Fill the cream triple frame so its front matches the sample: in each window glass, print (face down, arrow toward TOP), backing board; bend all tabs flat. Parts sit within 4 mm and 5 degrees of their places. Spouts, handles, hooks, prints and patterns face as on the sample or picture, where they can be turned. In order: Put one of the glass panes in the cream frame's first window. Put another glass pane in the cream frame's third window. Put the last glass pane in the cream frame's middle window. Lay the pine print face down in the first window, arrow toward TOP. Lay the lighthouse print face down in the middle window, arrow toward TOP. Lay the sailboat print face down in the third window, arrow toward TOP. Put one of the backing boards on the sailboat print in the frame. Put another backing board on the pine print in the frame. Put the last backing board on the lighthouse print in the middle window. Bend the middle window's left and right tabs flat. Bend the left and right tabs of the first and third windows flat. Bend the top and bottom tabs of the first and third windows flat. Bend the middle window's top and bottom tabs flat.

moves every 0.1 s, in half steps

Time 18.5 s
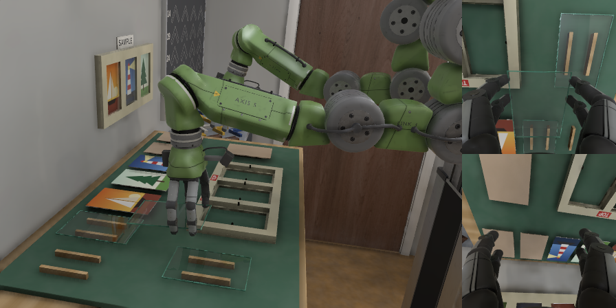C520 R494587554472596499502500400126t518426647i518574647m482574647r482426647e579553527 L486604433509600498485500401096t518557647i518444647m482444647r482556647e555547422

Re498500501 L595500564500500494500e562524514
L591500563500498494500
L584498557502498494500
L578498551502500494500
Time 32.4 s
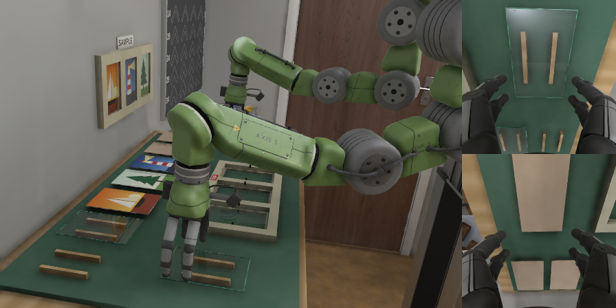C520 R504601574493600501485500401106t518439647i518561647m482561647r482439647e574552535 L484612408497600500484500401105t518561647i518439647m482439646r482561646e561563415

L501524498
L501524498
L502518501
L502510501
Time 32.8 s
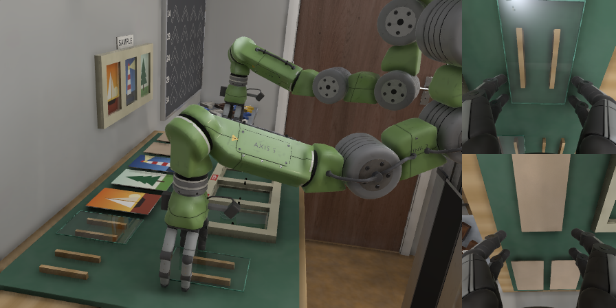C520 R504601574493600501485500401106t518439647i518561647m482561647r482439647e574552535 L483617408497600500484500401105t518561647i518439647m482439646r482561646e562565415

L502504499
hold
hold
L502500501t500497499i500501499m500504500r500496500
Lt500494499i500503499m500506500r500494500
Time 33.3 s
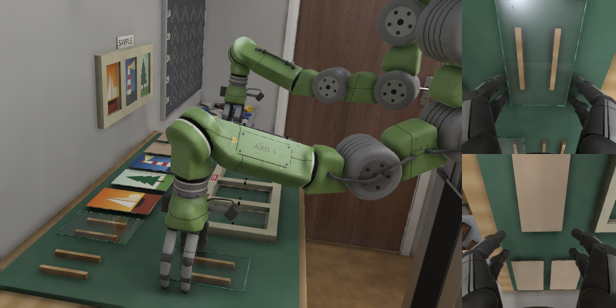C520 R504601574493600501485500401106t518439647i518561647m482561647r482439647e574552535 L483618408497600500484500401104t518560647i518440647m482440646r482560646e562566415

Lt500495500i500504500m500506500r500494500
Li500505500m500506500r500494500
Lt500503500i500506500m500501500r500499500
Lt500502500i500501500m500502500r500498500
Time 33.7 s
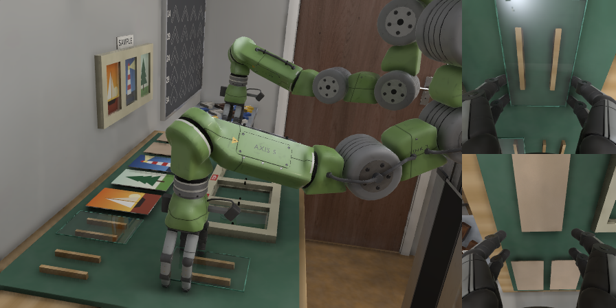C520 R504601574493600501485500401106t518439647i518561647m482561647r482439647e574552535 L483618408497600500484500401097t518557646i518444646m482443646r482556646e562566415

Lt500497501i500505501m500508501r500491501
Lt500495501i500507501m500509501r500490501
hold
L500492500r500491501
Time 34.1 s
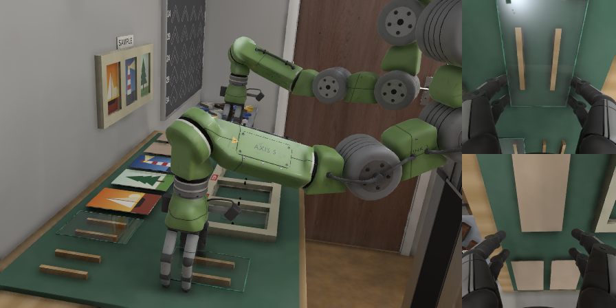C520 R504601574493600501485500401106t518439647i518561647m482561647r482439647e574552535 L483618408497600500484500401095t518556647i518445647m482445646r482556646e562566415

L500484500
L502472499
L504464499
L502468499
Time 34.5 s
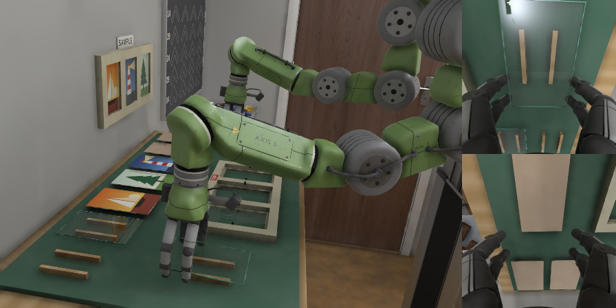C520 R504601574493600501485500401106t518439647i518561647m482561647r482439647e574552535 L483612408496600500484500401095t518557647i518445647m482445646r482556646e561564415

L502480499
L502490499
hold
hold
L502494501
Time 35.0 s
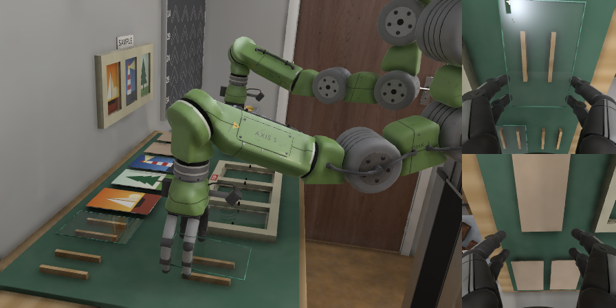C520 R504601574493600501485500401106t518439647i518561647m482561647r482439647e574552535 L483610408497600500484500401095t518557647i518445647m482445646r482556646e561562415

L502486501
L503480505
L505476512
L507480522
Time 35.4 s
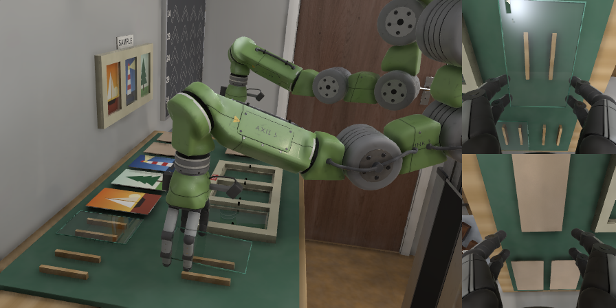C520 R504601574493600501485500401106t518439647i518561647m482561647r482439647e574552535 L484607409497600500484500401095t518557647i518445647m482445646r482556646e561561415

L508486533
L511492544501500502500
L512496555
L515498568
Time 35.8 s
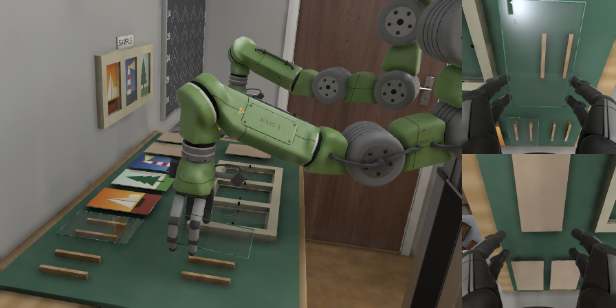C520 R504601574493600501485500401106t518439647i518561647m482561647r482439647e574552535 L485605417495600501484500401095t518557647i518445647m482445646r482556646e564560418

L518498579
L520498588501500502500
L520498598
L522498605501500502500
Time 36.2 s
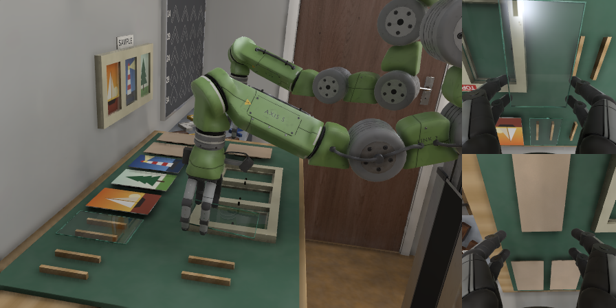C520 R504601575493600501485500401106t518439647i518561647m482561647r482439647e574552535 L489605437494600501484500401095t518557647i518445647m482445646r482556646e567560423

L523498609501500502500
L525498610501500502500e501502529
L524498612501500502500e496502532
L523498609501500504500
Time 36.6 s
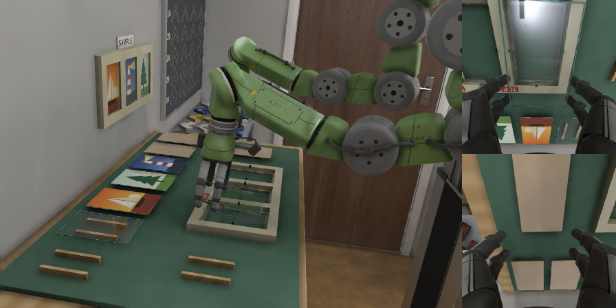C520 R504601575493600501485500401106t518439647i518561647m482561647r482439647e574552535 L494605461492600500484499401095t518557647i518445647m482445646r482556646e567560429

L523496609
L522496611503500503500
L522496611503500503500
L523498607
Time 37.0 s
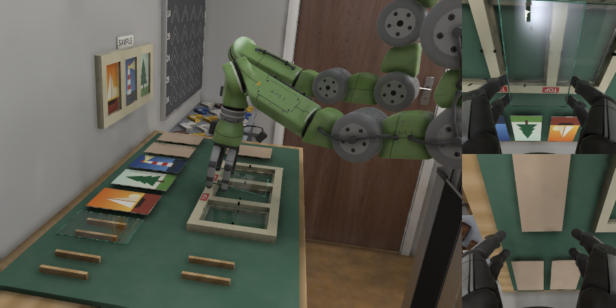C520 R504601575493600501485500401106t518439647i518561647m482561647r482439647e574552535 L498604485489599500485499401095t518557647i518445647m482445646r482556646e565557438

L523498603501500502500
L521496594
L518496588503500503500
L516496574503500503500
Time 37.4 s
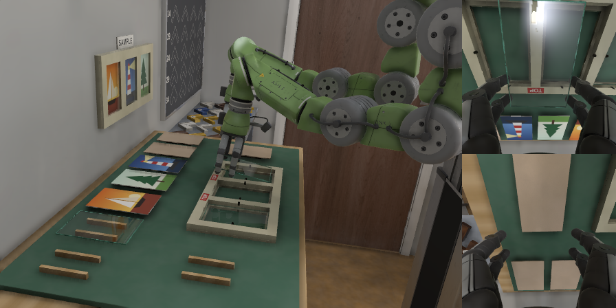C520 R504601575493600501485500401106t518439647i518561647m482561647r482439647e574552535 L503604507488599501485499401095t518557647i518445647m482445646r482556646e562554450

L515498562503500503500
L513502551503500505500
L512504540502500507500
L509506527502500509500
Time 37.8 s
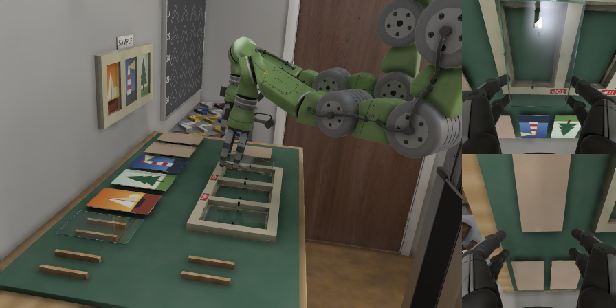C520 R504601575493600501485500401106t518439647i518561647m482561647r482439647e574552535 L505605518485599501485499401095t518557647i518445647m482445646r482556646e562552457

L506508518502500509500
L504508507502502507500
L504504501
L502500499501500502500
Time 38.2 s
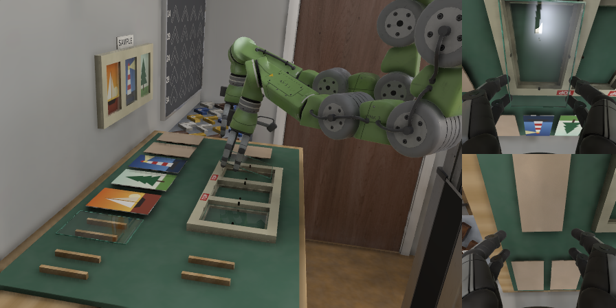C520 R504601575493600501485500401106t518439647i518561647m482561647r482439647e574552535 L506607521480598502485499401095t518557647i518445647m482445646r482556646e564554457

L501498498
hold
hold
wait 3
L502498494
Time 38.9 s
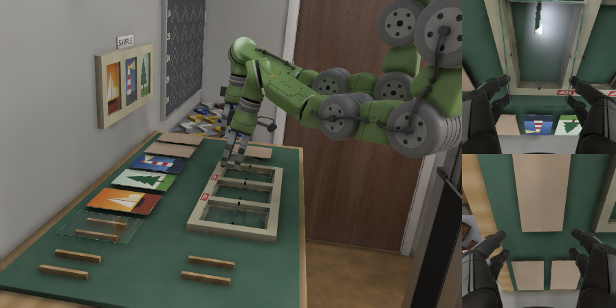C520 R504601575493600501485500401106t518439647i518561647m482561647r482439647e574552535 L506607521479598503485499401095t518557647i518445647m482445646r482556646e564554457

hold
hold
hold
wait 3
L507500498499500502500
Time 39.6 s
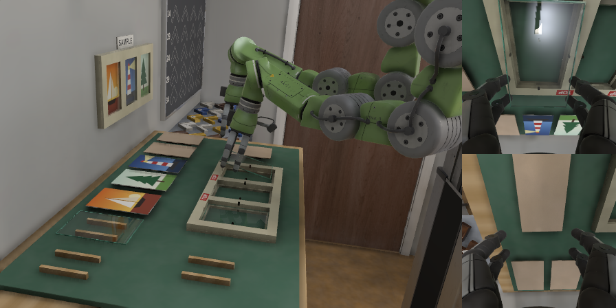C520 R504601575493600501485500401106t518439647i518561647m482561647r482439647e574552535 L506607521479598503485499401095t518557647i518445647m482445646r482556646e564554457

L511504499501500504500
L511506497
L509508496504500501500
L507512498
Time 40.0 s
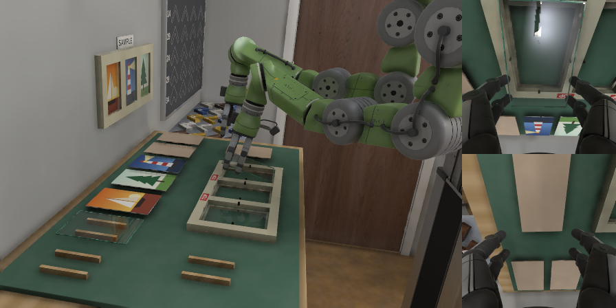C520 R504601575493600501485500401106t518439647i518561647m482561647r482439647e574552535 L507608521477597504485500401095t518557647i518445647m482445646r482556646e566556455

L507516498
L506512500
L505508497
L505504497
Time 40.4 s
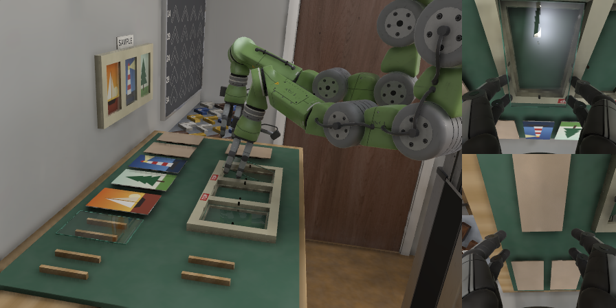C520 R504601575493600501485500401106t518439647i518561647m482561647r482439647e574552535 L508611521477597504485501401095t518557647i518445647m482445646r482556646e566557455

hold
L503498497
L502498494
hold
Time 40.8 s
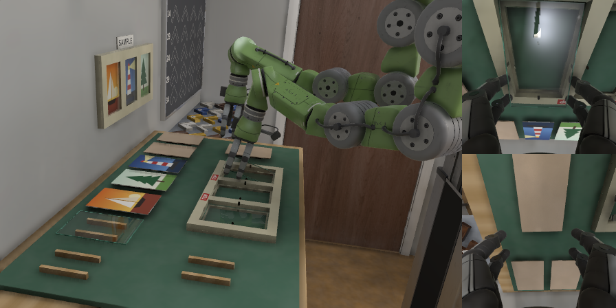C520 R504601575493600501485500401106t518439647i518561647m482561647r482439647e574552535 L508612521477597504485501401095t518557647i518445647m482445646r482556646e567558455

hold
L501498496498500499500
L502500499496500501500
L502500499
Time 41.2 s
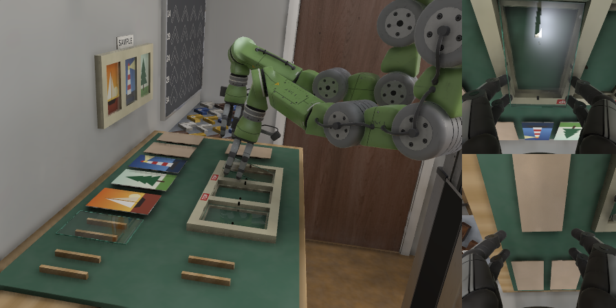C520 R504601575493600501485500401106t518439647i518561647m482561647r482439647e574552535 L508612521477597502485499401095t518557647i518445647m482445646r482556646e566557455

Lt500498500i500505501m500505501r500493501
Lt500499500i500502500m500502500r500498500
Lt500501500i500499500m500499500r500501500
Lt500501500i500499500m500499500r500501500
Lt500502500i500498500m500498500r500502500
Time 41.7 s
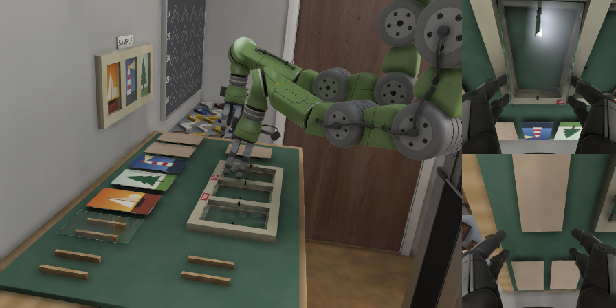C520 R504601575493600501485500401106t518439647i518561647m482561647r482439647e574552535 L508612520477597502485499401098t518558647i518444647m482443646r482557646e566557455

Lt500503500i500497500m500498500r500502500
Lt500504500i500496500m500496500r500504500
Lt500502500i500496500m500497500r500503500
Lt500501500i500496500
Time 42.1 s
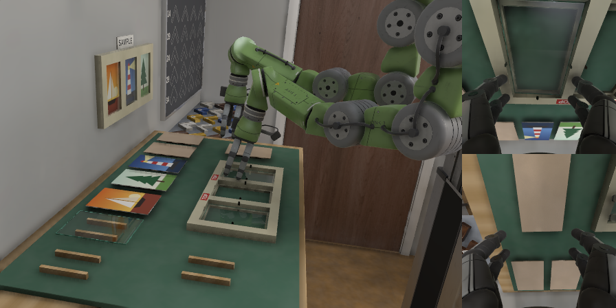C520 R504601575493600501485500401106t518439647i518561647m482561647r482439647e574552535 L508612520477597502485499401105t518561647i518440647m482440646r482561646e566557455

hold
hold
L501496498
L502490499
L502480499i500501500m500499500r500501500
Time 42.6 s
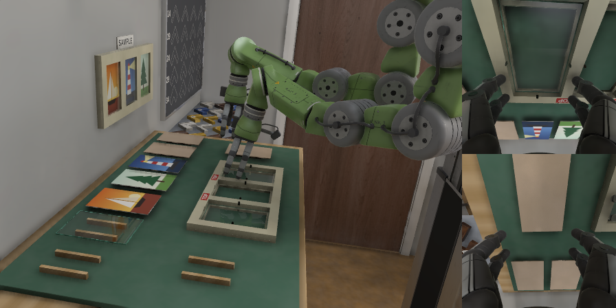C520 R504601575493600501485500401106t518439647i518561647m482561647r482439647e574552535 L508611521477597502485499401107t518561647i518438647m482440646r482561646e566557455

L503474497
L501478496
L501486496
L501492498
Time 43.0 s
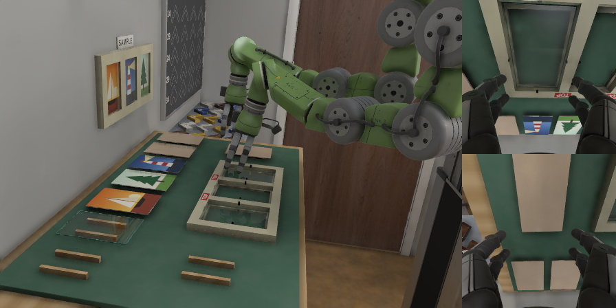C520 R504601575493600501485500401106t518439647i518561647m482561647r482439647e574552535 L508607520477597502485499401107t518562647i518439647m482439646r482562646e566556455

hold
Lr500499500
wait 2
L501498496
L500498494
L495498488
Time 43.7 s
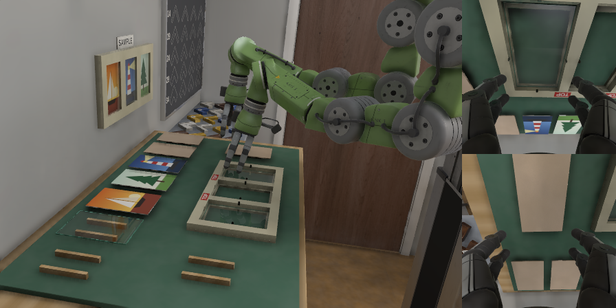C520 R504601575493600501485500401106t518439647i518561647m482561647r482439647e574552535 L508607520477597502485499401106t518562647i518439647m482439646r482561646e566555455

L491498481499498498500
L484498473
L478498465501500498500
L471500453501500496500
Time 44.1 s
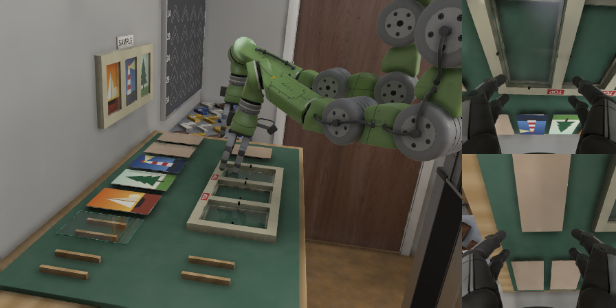C520 R504601575493600501485500401106t518439647i518561647m482561647r482439647e574552535 L505607516478598502486498401106t518562647i518439647m482439646r482561646e565556453

L465498445499500496500
L459498437499500496500
L452498432500500494500
L446498422500500494500
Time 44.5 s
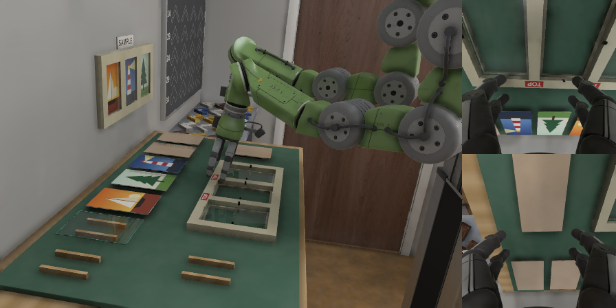C520 R504601575493600501485500401106t518439647i518561647m482561647r482439647e574552535 L497607505482598502485499401106t518562647i518439647m482439646r482561646e561556448

L441496416498500493500
L438498411498500493500
L437498409500500492500
L439498410500500492500
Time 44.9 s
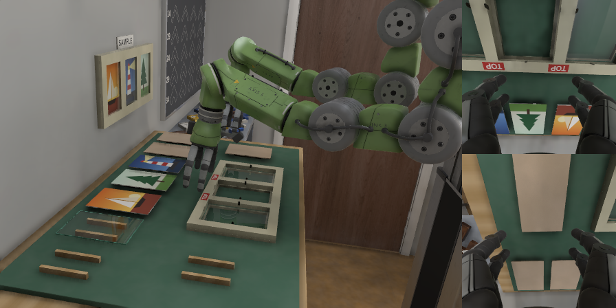C520 R504601575493600501485500401106t518439647i518561647m482561647r482439647e574552535 L482607485488599501485499401106t518562647i518439647m482439646r482561646e554555442

L437496409498500493500
L437498409498500493500
L437498409500500494500
L438498411500500494500
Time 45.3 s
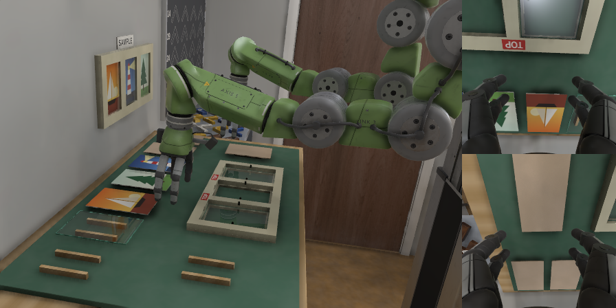C520 R504601575493600501485500401106t518439647i518561647m482561647r482439647e574552535 L468607466494600501485500401106t518562647i518439647m482439646r482561646e544551437

L440496414498498493500
L445496417498498493500
L451496425499500496500
L457498435499500498500
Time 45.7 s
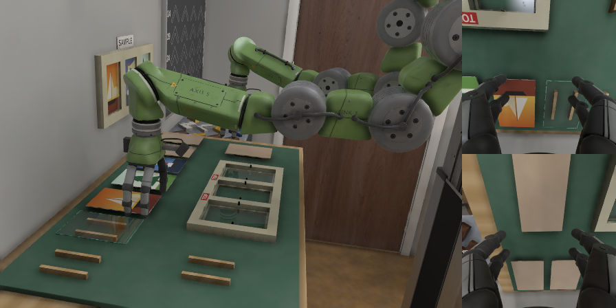C520 R504601575493600501485500401106t518439647i518561647m482561647r482439647e574552535 L456606448500600500485500401106t518562647i518439647m482439646r482561646e532546431

L463500445499500498500
L470504455499500498500
L475506462501500498500
L483510471
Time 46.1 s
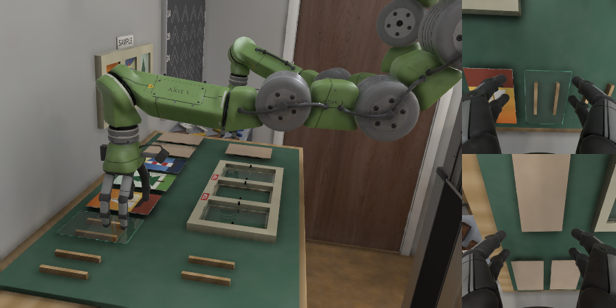C520 R504601575493600501485500401106t518439647i518561647m482561647r482439647e574552535 L449608438503600500485500401106t518562647i518439647m482439646r482561646e524541427

L489510479500500500500
L495508486
L498504493
hold
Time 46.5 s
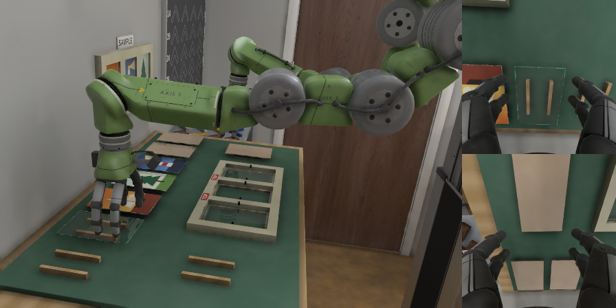C520 R504601574493600501485500401106t518439647i518561647m482561647r482439647e574552535 L446609435503600500485500401106t518562647i518439647m482439646r482561646e521540426

L502500499
hold
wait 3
L504498501
hold
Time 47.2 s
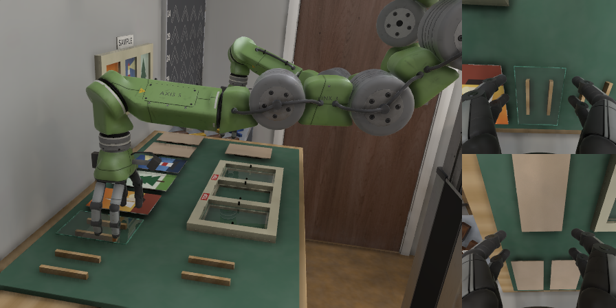C520 R504601575493600501485500401106t518439647i518561647m482561647r482439647e574552535 L446610435503600500485500401106t518562647i518439647m482439646r482561646e521540426

L504498501
hold
L504498499
hold
L504500499
L505506497
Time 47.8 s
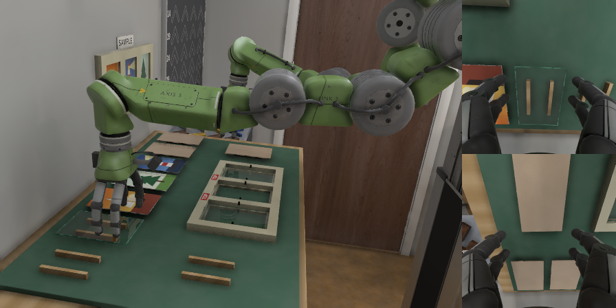C520 R504601575493600501485500401106t518439647i518561647m482561647r482439647e574552535 L446610436503600500485500401106t518562647i518439647m482439646r482561646e521541426

L505512497500502500500
L505518497
L505520497
L503522497500500500500
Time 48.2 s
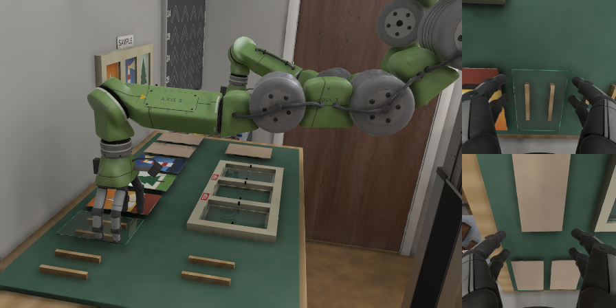C520 R504601575493600501485500401106t518439647i518561647m482561647r482439647e574552535 L447614435503600500485500401106t518562647i518439647m482439646r482561646e521542426

L505520497
L502512499
L504508499
hold
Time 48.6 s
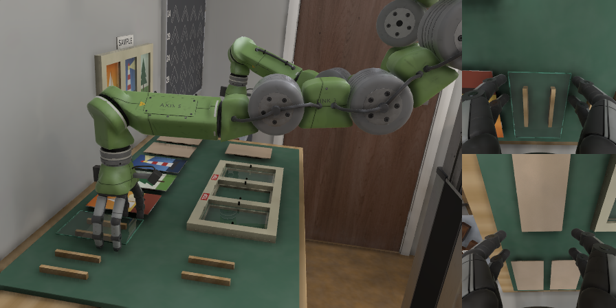C520 R504601575493600501485500401106t518439647i518561647m482561647r482439647e574552535 L447617435504600499484500401106t518562647i518439647m482439646r482561646e521543426

hold
hold
Lt500495500i500505500m500505500r500494500
hold
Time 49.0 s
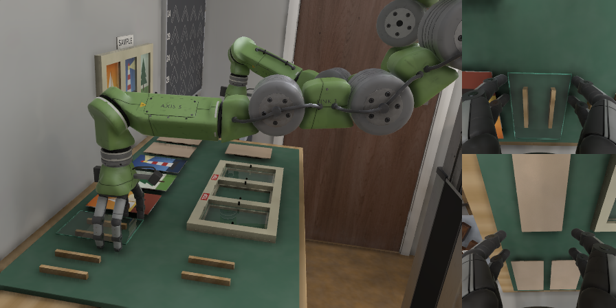C520 R504601575493600501485500401106t518439647i518561647m482561647r482439647e574552535 L447617435504600499484500401101t518559647i518441647m482442646r482558646e521543426

Li500505500m500505500r500494500
Lt500498500i500505500m500506500r500499500
Lt500499500i500499500m500501500
Li500505501m500506501r500492501
Lt500497501i500507501m500507501r500489501
Lm500508501
L502494499
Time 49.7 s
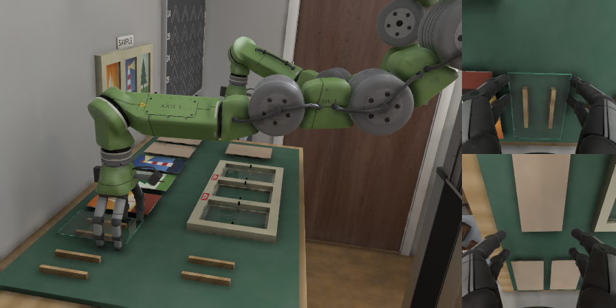C520 R504601575493600501485500401106t518439647i518561647m482561647r482439647e574552535 L447617435504600499484500401097t518557647i518444647m482444646r482556646e521543426

L502488499
L502478499
Re496498501 L504466499e499496502
L504464501e501494502
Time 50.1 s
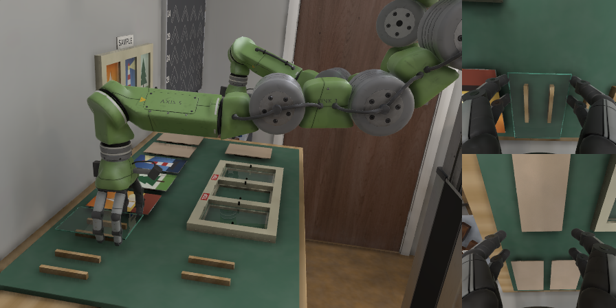C520 R504601575493600501485500401106t518439647i518561647m482561647r482439647e574552535 L447613435503600499485500401096t518557647i518444647m482444647r482556646e522543426

L504472499e499492502
L502484499e498492501
Le496494501
hold
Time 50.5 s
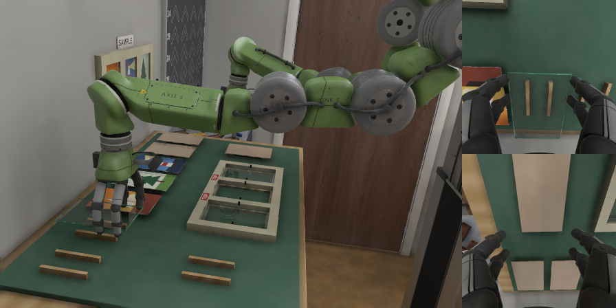C520 R504601575493600501485500401106t518439647i518561647m482561647r482439647e574552535 L447610435503600499484500401096t518557647i518444647m482444647r482556646e522542426

hold
L504492499
L506486500
L510480503
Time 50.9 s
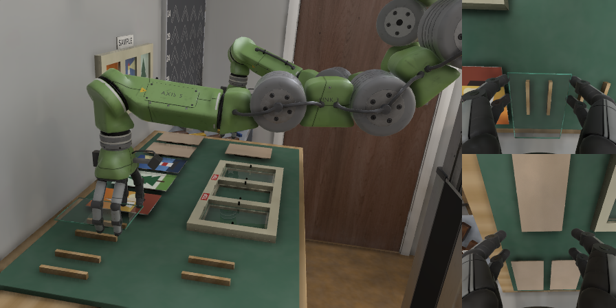C520 R504601575493600501485500401106t518439647i518561647m482561647r482439647e574552535 L447609435504600499484500401096t518557647i518444647m482444647r482556646e522541426

L513476505
L521480514
L530488518499500498500
L541494525
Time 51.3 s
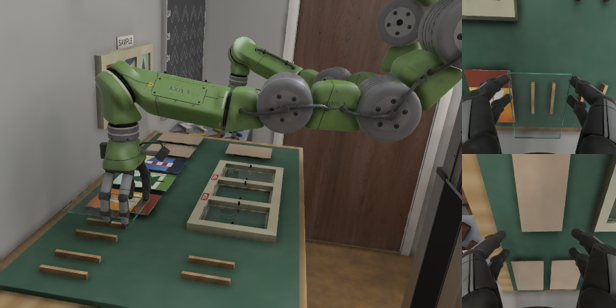C520 R504601575493600501485500401106t518439647i518561647m482561647r482439647e574552535 L451605438504600499485500401096t518557647i518444647m482444647r482556646e525542427

L550496532
L560500539501500496500
L569498543499500496500
L580498550499500496500
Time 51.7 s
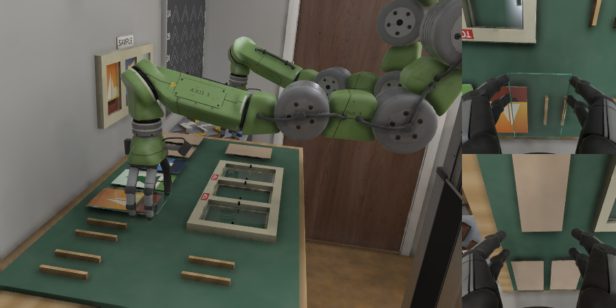C520 R504601575493600501485500401106t518439647i518561647m482561647r482439647e574552535 L463605446505600498484499401096t518557647i518444647m482444647r482556646e535546430

L587498556499500496500
L591498561500500494500e557516519
L595498564500500494500
L597498565500500494500
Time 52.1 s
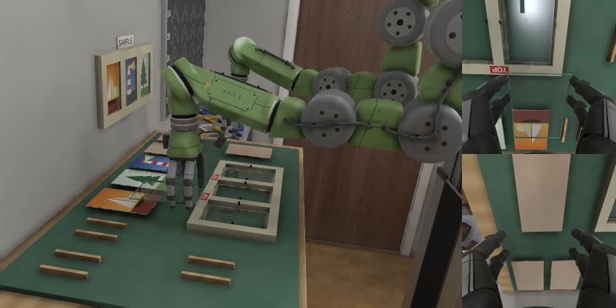C520 R504601575493600501485500401106t518439647i518561647m482561647r482439647e574552535 L482604458508600497485499401096t518557647i518444647m482444647r482556646e549550433

L597498565500500494500
L595500562500500494500
L593500562500500494500
L589498556500500494500
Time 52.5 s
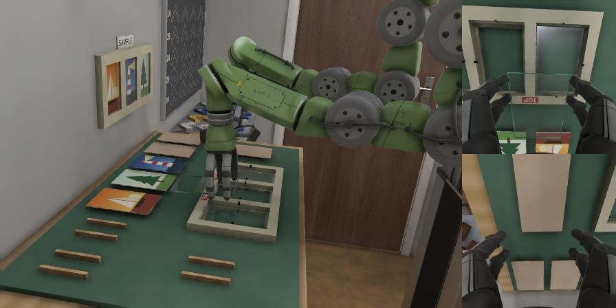C520 R504601575493600501485500401106t518439647i518561647m482561647r482439647e574552535 L502604472511599497484498401096t518557647i518444647m482444647r482556646e562549435

Re498498501 L581498552500500494500e533504509
L570500547500500494500e525510509
L562500541
L552502532500500494500
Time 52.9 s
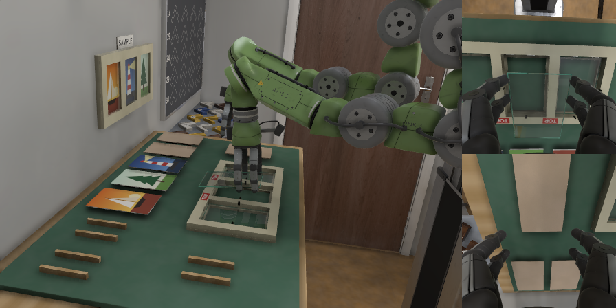C520 R504601575493600501485500401106t518439647i518561647m482561647r482439647e574551535 L517604482514599496484498401096t518557647i518444647m482444647r482556646e568550436

L541504525500500492500
L530508518500500492500
L522508512500500492500
L513508505500500494500
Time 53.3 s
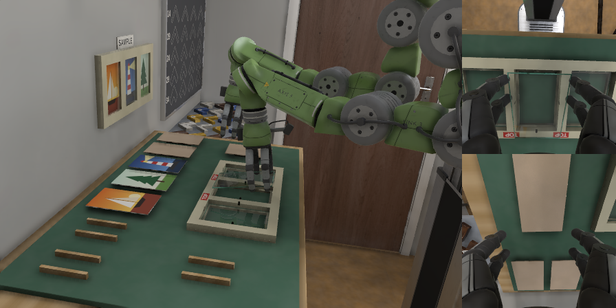C520 R504601575493600501485500401106t518439647i518561647m482561647r482439647e574551535 L524606487520598495484498401096t518557647i518444647m482444647r482556646e569549438

L506508502499500496500
hold
hold
hold
hold
